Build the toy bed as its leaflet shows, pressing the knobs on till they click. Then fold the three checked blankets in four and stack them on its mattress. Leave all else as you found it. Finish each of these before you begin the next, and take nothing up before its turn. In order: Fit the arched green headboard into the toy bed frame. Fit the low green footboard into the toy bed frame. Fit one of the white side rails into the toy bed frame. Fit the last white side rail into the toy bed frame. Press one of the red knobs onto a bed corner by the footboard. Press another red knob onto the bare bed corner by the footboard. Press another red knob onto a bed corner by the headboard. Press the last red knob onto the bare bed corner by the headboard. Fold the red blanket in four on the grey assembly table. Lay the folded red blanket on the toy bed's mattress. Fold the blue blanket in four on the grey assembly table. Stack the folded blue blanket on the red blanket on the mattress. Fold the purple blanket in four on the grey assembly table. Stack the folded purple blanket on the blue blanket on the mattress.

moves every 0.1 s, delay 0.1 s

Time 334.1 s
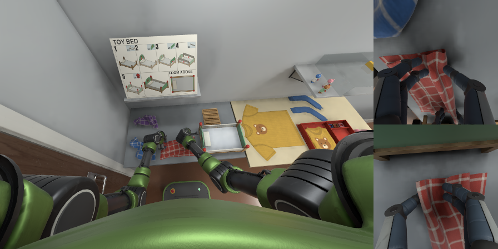C561 R512745344526596495508493401028t500475646i512520647m488520647e544651266 L462745337513599494518504598033t500523646i512465647m488480647e448654244

R500501504t500506500i500495500m500493499 L498500505t500495500i500505500m500505500
R500501504t500506500i500495500m500496499 L498500505t500495500i500506500m500505500
R500501504t500506500i500495500m500498500 L498500505t500495500m500505500
R500501505t500506500i500495500 L498500505t500495500i500506500m500505500
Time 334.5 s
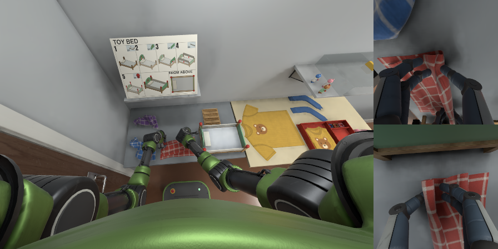C561 R512745345526596495508493401017t500482646i512515647m488518647e544651268 L461745339513599494518504598023t500517646i512467647m488485647e448654246

R500501505t500506500i500495500 L499500505t500495500i500506500m500505500
R500501505t500506500i500494500 L499500505t500495500m500505500
R500501504t500506500i500494500m500497499 L499500505t500494500i500506500m500505500
R500501503t500506500i500494500 Lt500494500i500506500m500506500
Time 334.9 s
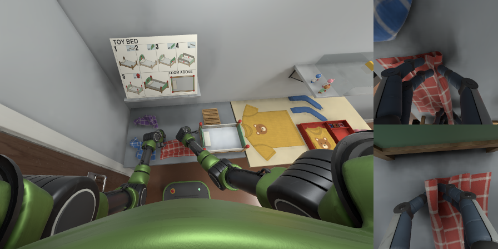C561 R512745347526596495508493401008t500489646i512509647m488521648e543650269 L461745340513599494519504598013t500511646i512470647m488491647e448654247

Rt500506500i500494500 Lt500494500m500506500
Rt500506499i500494499m500497499 Lt500494500i500506500m500506500
Rt500503499i500497499 Lt500494499i500506499m500507499
Rt500511494i500490495m500490497 Li500507499m500504498
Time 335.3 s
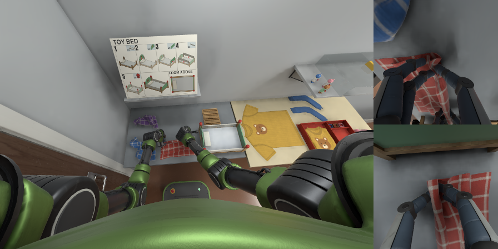C561 R512745347526596495508493401003t500493647i512506648m488521647e543650270 L460745341513599494519504598006t500507647i512473647m488493649e448654248

Rt500518490i500484492m500484495 Lt500497499
Rt500522487i500480490m500480493 Li500505500
Rm500486495 Li500505500
Li500505500
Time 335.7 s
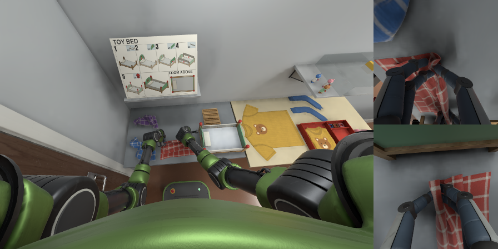C561 R512745347526596495508493401000t500496645i512506648m488511644e543650269 L460745341513599494519504598003t500506647i512478647m488492648e448654248

Li500506500m500504498
Li500506500
Li500506500
L500500500i500507500
R500496499 L500496499t500493497i500505498m500507497
R500491498 L500492498t500485493i500510496m500513495
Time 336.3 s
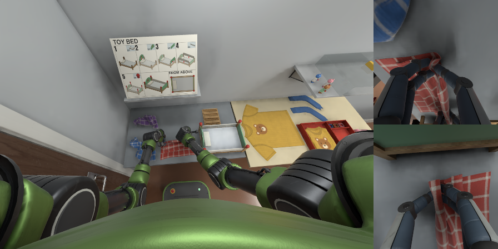C561 R512745347527596495508493401000t500496645i512506648m488511644e543650269 L460745341513599494519504598001t500506647i512483648m488492648e448654248

R501484496 L500484496500500499500t500478487i500515493m500519491
R501478494500499500500 L500477494t500477486i500514494m500521490
R501473492500498500500 L501471492500500498500t500479487
R501470491 L501468489500501498500
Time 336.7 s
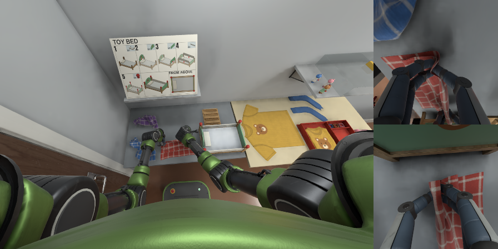C562 R512740346526596496508493401000t500496644i512506648m488511644e544651266 L460740339514599494519504598000t500502645i512489645m488492648e448654245

R501469489500498500500 L501467486499501498500
R501468488500498501500 L501467484498501497500
R500468487500497501500 L501467482498501497500
R500468486500497501500 L501467481498501497500
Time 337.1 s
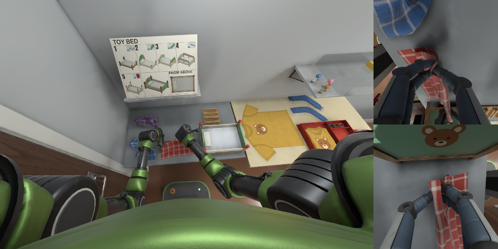C561 R512731343526596497511494401000t500496644i512506648m488511644e548653261 L461730336516598493520504598000t500502645i512489645m488492648e448654239

R500469485500496501500 L501468480498501497500
R500469484 L501468480497501497500
R500470484499497501500 L501470478497501497500
R500470483499497501500 L501472476497501498500
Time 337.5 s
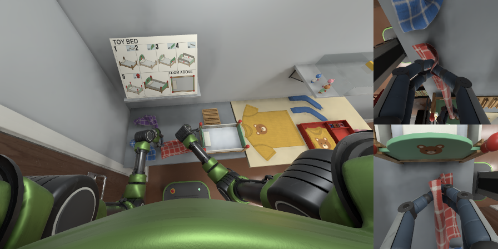C561 R512722339525597498514494401000t500496644i512506648m488511644e552654255 L461721330519598490521505598000t500502645i512489645m488492648e448654233

R501473480499497501500 L501475473497502498500
R501475477500497501500 L502478471
R501477474500497501500 L502479469498502498500
R501478473500497502500 L502481468498501498500
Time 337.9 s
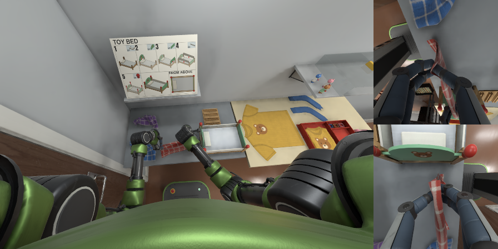C561 R512713333524597498517494402000t500496644i512506648m488511644e555654250 L461713322521597488522508597000t500502645i512489645m488492648e449653226

R502481474499497502500 L502482471498501498500
R501484478 L502485474498501499500
R501487482499498501500 L502488480498501499500
R501490487 L501491485
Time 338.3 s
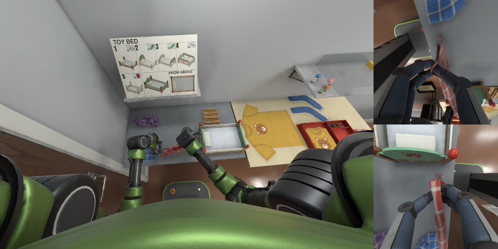C561 R512708326522598498520494402000t500496644i512506648m488511644e560654245 L462708314522596486524509597000t500502645i512489645m488492648e449652219

R501494491 L501494490
hold
hold
hold
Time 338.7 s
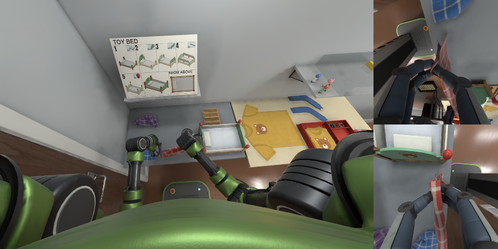C561 R512706323522598498521493403000t500496644i512506648m488511644e562654243 L462706310523596485524510597000t500502645i512489645m488492648e450651216

L500500499
hold
hold
hold
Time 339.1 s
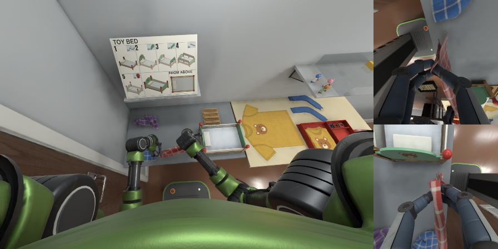C561 R512706323522598498521493403000t500496644i512506648m488511644e562654243 L462706310523596484524510597000t500502645i512489645m488492648e450651216

hold
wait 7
R502501497 L502501497500501500500
R504503495 L504503494
R508505491 L507506490500503500500
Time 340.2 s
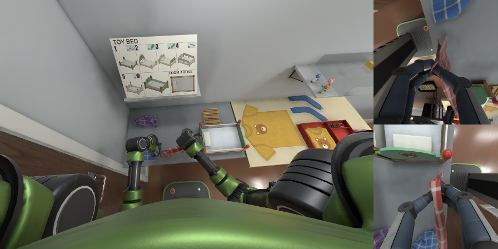C561 R512706323522598498521493403000t500496644i512506648m488511644e562654243 L462706310523596484524510597000t500502645i512489645m488492648e450651216

R510508488 L510508488500503500500
R512511487 L512511487499504500500
R511514489499500500500 L511513490
R507516498497500500500 L507516498497502501500
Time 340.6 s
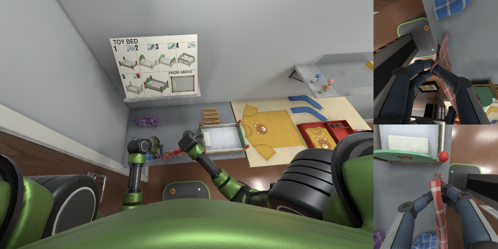C561 R515708320522598498521493403000t500496644i512506648m488511644e564654240 L464708307522596483527510596000t500502645i512489645m488492648e449650213

R502516508496500499500 L502517508496500502500
R497515517495500499500 L498516517496500502500
R495514522496501499500 L495514522496499502500
R494512524496501500500 L494512524
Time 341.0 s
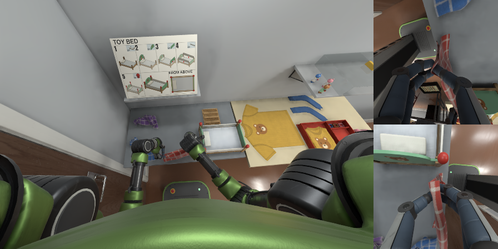C561 R516713322522597495521490403000t500496644i512506648m488511644e563654242 L466713309521596480528514595000t500502645i512489645m488492648e448651217

R494512524497501500500 L494511523497499501500
R494511523498500500500 L494511523
R494512522498500499500 L494512522498499501500
R494513521498500500500 L494513522498499501500
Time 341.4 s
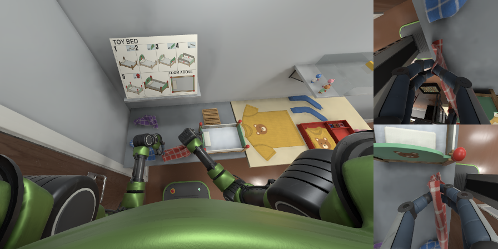C561 R514717328523597490520486403000t500496644i512506648m488511644e557654248 L464717315520595477527517595000t500502645i512489645m488492648e448653225

R494514522497500500500 L494514522498499502500
R495514522 L494515522498500502500
R495515522498500499500 L495515522498500501500
R495516520498500499500 L495516521498499501500
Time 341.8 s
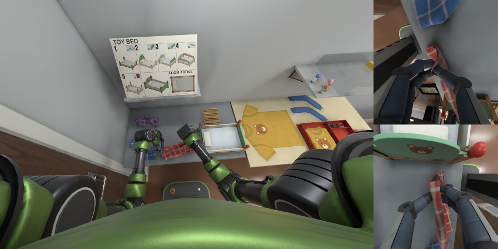C561 R512721335523597488520483404000t500496644i512506648m488511644e552654255 L462722322519595475526520594000t500502645i512489645m488492648e448654234

R495517520498501499500 L495517519498499501500
R495518519498501500500 L495518518498499501500
R496518518498501500500 L495518518498500501500
R496519517498500500500 L496519518498500501500
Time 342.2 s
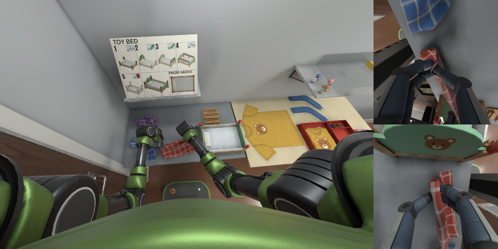C561 R511727342524596485520480404000t500496644i512506648m488511644e548652262 L460727329518594472525523594000t500502645i512489645m488492648e448654242

R496519517498500500500 L496519518498499501500
R496519517497500500500 L496520517498499501500
R496520517497500500500 L496520516497499501500
R496520516497500500500 L496520515497499501500
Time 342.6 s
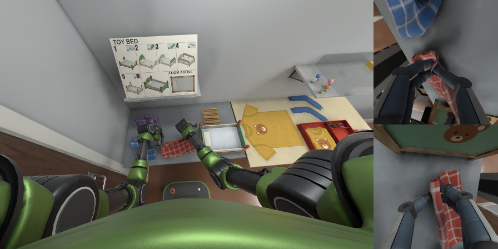C561 R509733347524595482519478404000t500497644i512506648m488511644e543650270 L459733334518594470524525594000t500502645i512489645m488492648e448654251

R496521516497500499500 L496520515497499501500
R496519515497501499500 L496518515497499502500
R497515513496501499500 L497516514497499502500
R497511511 L497511511497499502500
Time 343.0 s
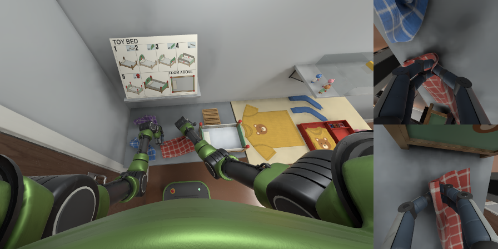C561 R508739352525594479519474405000t500497644i512506648m488511644e538646280 L458740339517593467523529593000t500502645i512489645m488492648e448652260

R498507508497500500500 L498508508497499501500
R499504505498500500500 L499504505
hold
hold
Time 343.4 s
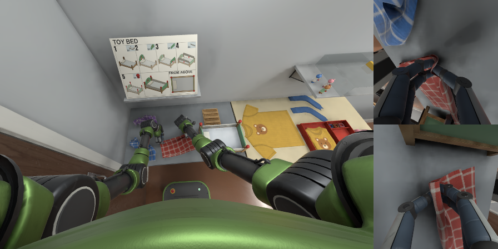C562 R507743355525593475518470406000t500497644i512506648m488511644e534641288 L457743342516592464522533592000t500502645i512489645m488492648e447650267

hold
hold
hold
R501500499501500501500
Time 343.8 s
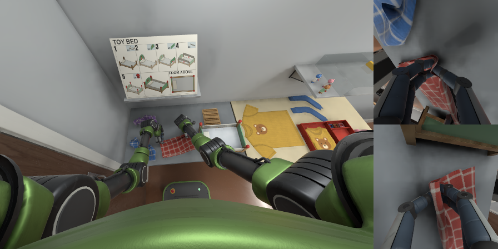C562 R507743355525593475518470406000t500497644i512506648m488511644e533640289 L457743342516592464522533592000t500502645i512489645m488492648e447650268

R501500499503500501500
R501501499505499502500
R501501499508498502500
R501502498510498502500
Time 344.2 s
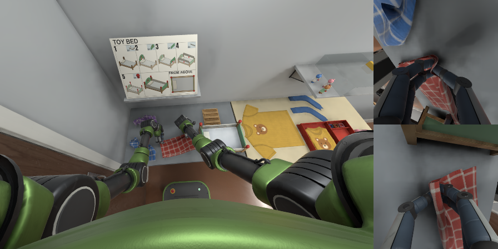C562 R507743355524594478519473406000t500497644i512506648m488511644e534641287 L457743342516592463522533592000t500502645i512489645m488492648e447650267

R501503499511498503500
R501503498511498503500
R501503499512498503500
R500503499511498503500
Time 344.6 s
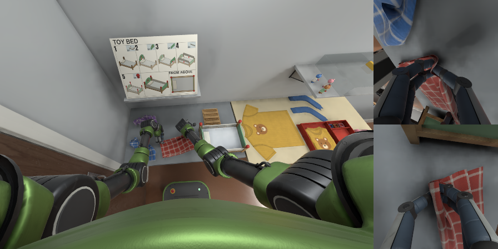C561 R507744356522597489521484404000t500497644i512506648m488511644e538645281 L457743342516592463522533592000t500502645i512489645m488492648e447650268

R500502499510498502500
R500502499508498502500
hold
R501501499504499501500
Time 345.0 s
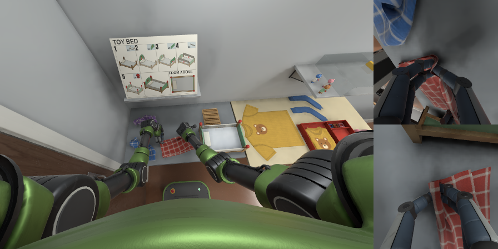C561 R507745356520598499524494403000t500497644i512506648m488511644e540648275 L457743342516592463522533592000t500502645i512489645m488492648e447650268

hold
hold
hold
hold
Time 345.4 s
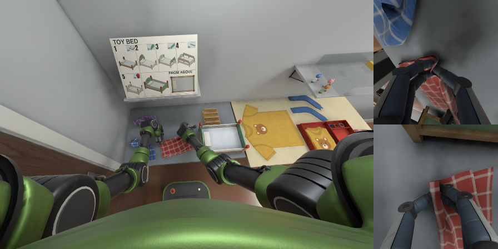C561 R507745356519598502524497403000t500497644i512506648m488511644e541649274 L457743343516592463522533592000t500502645i512489645m488492648e447650268

R501500498t500516491i500483491m500492497
R501499497t500503497i500495496m500499500
R501499495t500488501i500508499m500506502
R502499494t500483501i500513499m500508502
R502499493t500482502i500514500m500509503
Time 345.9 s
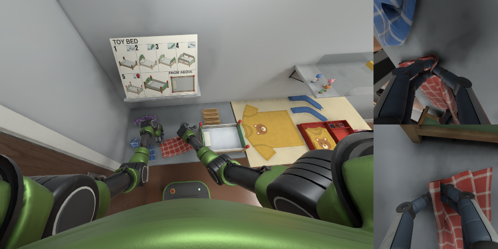C561 R507745355519598502524497403001t500492644i512509646m488513645e542649273 L457743342516592463522533592000t500502645i512489645m488492648e447650268

R502499492t500490501i500509500m500507502
R502499492t500497500m500506501
R502499493i500501500m500505501
R502500494
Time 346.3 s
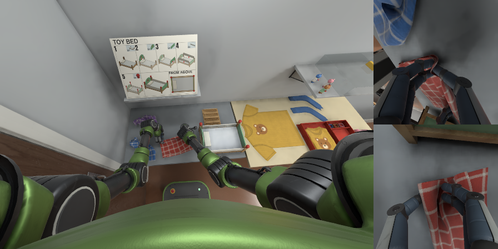C561 R508745353519598502524497403023t500479645i512520646m488519646e543650271 L457743342516592463522533592000t500502645i512489645m488492648e447650268

hold
R501500497
hold
Rt500504499i500497499m500498499
Rt500509497i500493498m500493498
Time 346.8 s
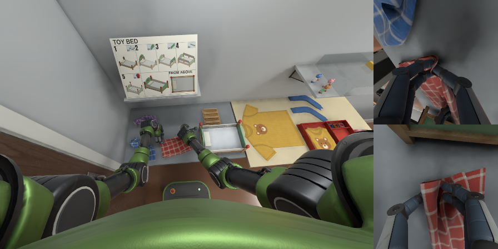C561 R508745352519598502524497403023t500479645i512520646m488520647e543650269 L457743342516592463522533592000t500502645i512489645m488492648e447650268

Rt500514495i500490497m500489497
Rt500510497
Rt500503499i500497499m500496499
Rt500499502i500500501m500500501
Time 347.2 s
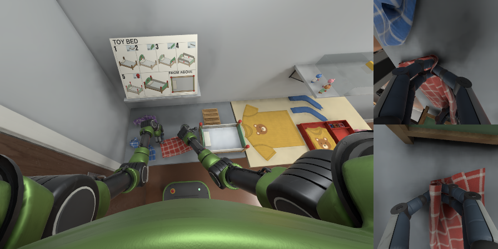C561 R508745352519598502524497403004t500491641i512512644m488512644e543650269 L457743342516592463522533592000t500502645i512489645m488492648e447650268

Rt500497502
Rt500496502i500502502m500502502
hold
Rt500498501
Rt500499501m500502500
Rt500499501i500501500
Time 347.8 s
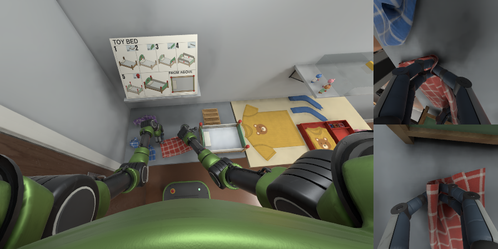C561 R508745352519598502524497403009t500486645i512513646m488513645e543650269 L457743342516592463522533592000t500502645i512489645m488492648e447650268

Rm500502501
Rm500501501
R500498500t500498501i500502501m500503501 L500499500t500486491i500507497m500515492
R500497500t500492501i500508501m500508501 L500498501502500500500t500504498i500496500m500499497
R500495501t500487501i500513501m500513501 L499498503504499500500t500522500i500486502m500484499
R500493502t500487500i500512500m500513500 L499497504506499500500t500527501i500483502m500480499
R499493505 L498498506507498500500t500525501i500485502m500480500
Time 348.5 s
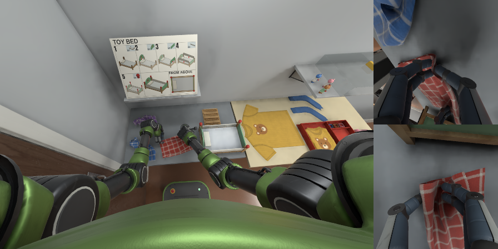C562 R508744352519598502524497403027t500477646i512522647m488521647e543650269 L457743343516592465521531593011t500512645i512483645m488486646e447650267

R499493507 L498497508508498500500t500512500i500493501m500490500
R498495510 L498498509508498500500t500503500
R497496511i500501500 L498498509508498500500
R497497511 L497499509507498500500
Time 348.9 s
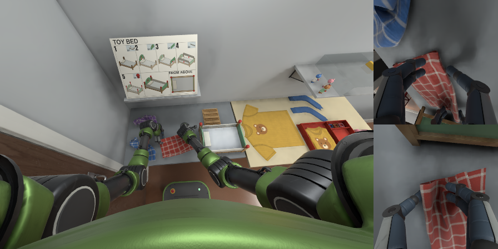C561 R507742355519598502524497403039t500471646i512527646m488528646e543650271 L456742346517595473520523595040t500530645i512472647m488472646e447651265

R497498511 L497499509506499500500
R497498511 L497499509505499500500
R497499512 L498498509505499500500
R498500511 L498498509504499500500
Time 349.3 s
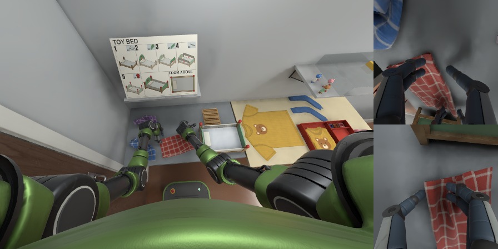C561 R506742358519598502524497403040t500471646i512528646m488528646e541648274 L455742349517596479518517597040t500529645i512472647m488472646e447651264

R498500512 L498499510504499501500
R498500511 L498499510504499501500
R497499512 L498499509
R497498511 L498498509503500500500
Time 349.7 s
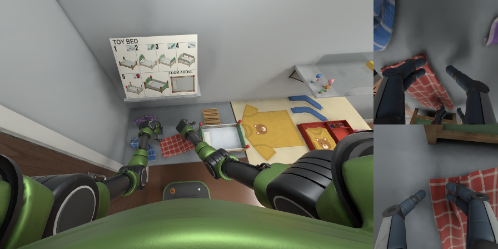C562 R505742362519598502524497403040t500471646i512528646m488528646e539646278 L454742352517597484517514598040t500529645i512472647m488472646e447651265

R497498511 L498498510
R497498510 L498498509502500500500
R498499509 L498498508
R499499508 L498498506
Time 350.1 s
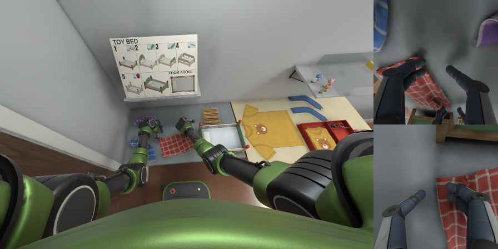C562 R504742366519598502524497403040t500471646i512528646m488528646e537644283 L454742355517598486517511598040t500529645i512472647m488472646e447650267

R499499506 L499498505501500500500
hold
hold
hold
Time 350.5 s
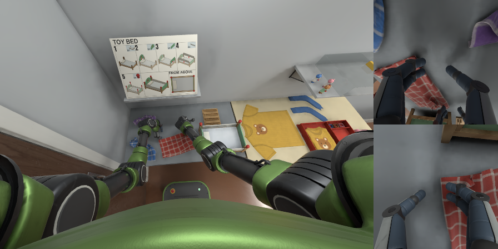C562 R504742368519598502524497403040t500471646i512528646m488528646e535642285 L453742357517598486517511598040t500529645i512472647m488472646e446650268

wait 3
R501499499
hold
hold
R501495496
R502491493501500499500
R504486488502500498500
R506483484504499496500
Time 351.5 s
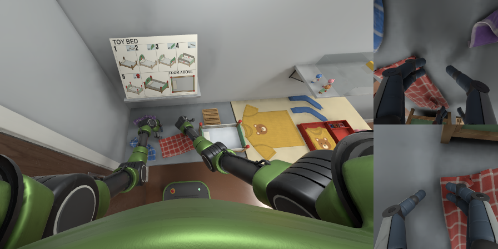C562 R504741367520598502524497403040t500471646i512528646m488528646e536643284 L453742357517598487517511598040t500529645i512472647m488472646e446650268

R510485477505498495500
R513489471507498495500
R517494468508497495500
R518497466508497495500
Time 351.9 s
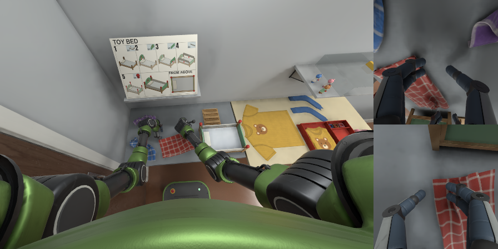C562 R506737362524597507526501403040t500471646i512528646m488528646e541648274 L453742357517598487517510598040t500529645i512472647m488472646e446650268

R516503467
R513510469504498498500
R510516473502499499500
R507518479
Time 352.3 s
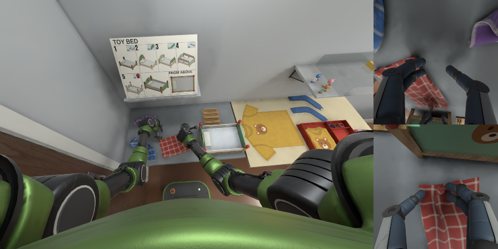C561 R511737352527595514528506404040t500471646i512528646m488528646e547652262 L453742357517598487517510598040t500529645i512472647m488472646e446650269

R504517486
R502514492
R501509496
hold
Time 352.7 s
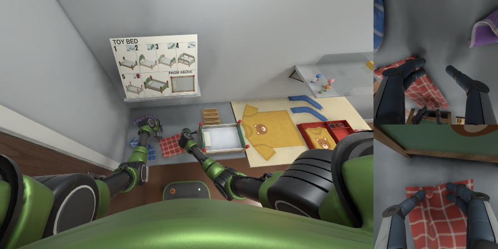C561 R513743347528595515529507404040t500471646i512528646m488528646e549653259 L453742357517598487517510598040t500529645i512472647m488472646e446650269

hold
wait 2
R501500498
R501500497
R502500495500500499500
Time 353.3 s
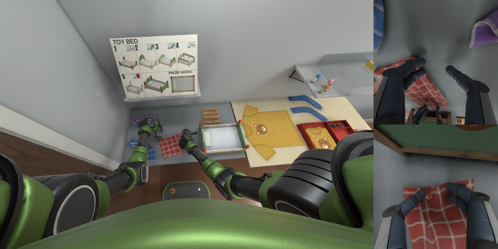C561 R513744347528595515529507404040t500471646i512528646m488528646e549653260 L453742357517598487517510598040t500529645i512472647m488472646e446650269

R502499493
R502499492
R502499491501500499500
R503500490
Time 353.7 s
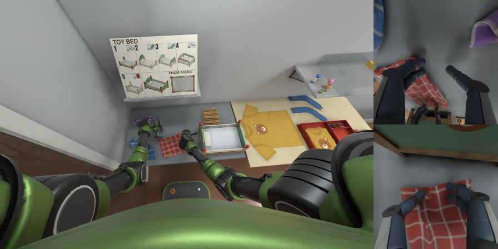C561 R513744345528595515529507404040t500471646i512528646m488528646e549653258 L453742357517598487517511598040t500529645i512472647m488472646e446650268

R503500489
R503499490500500499500
R503499490500500498500
R503499491
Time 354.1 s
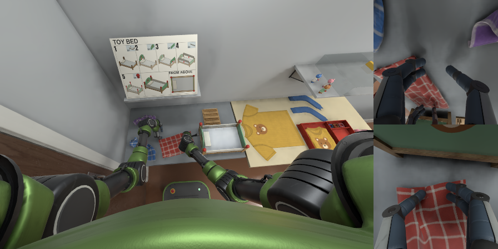C561 R514744343529594516529507405040t500471646i512528646m488528646e551653256 L453742357517598487517510598040t500529645i512472647m488472646e446650269

R502500491
R502499493
R501499495
R501499497
